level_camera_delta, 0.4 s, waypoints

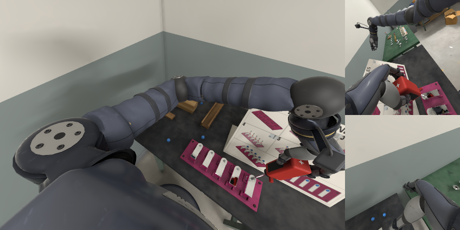R 828 331 38, -25 73 63, 97 17 18, 96, tips 15 -12 123, 21 106 124, 4 106 125, -13 107 122, -28 104 102. L 332 334 84, 0 100 -2, -90 1 43, 36, tips 15 -20 124, 24 -71 125, 6 -71 125, -10 -43 56, -22 -42 51. Base. Head 35 52. Camera 1459, 0 79 61, 100 0 0

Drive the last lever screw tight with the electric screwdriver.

R501501501500500501500i500500500r500500500 L500507501500499501485t503467490i499516496m500516495r500500500l501501500 B500500501
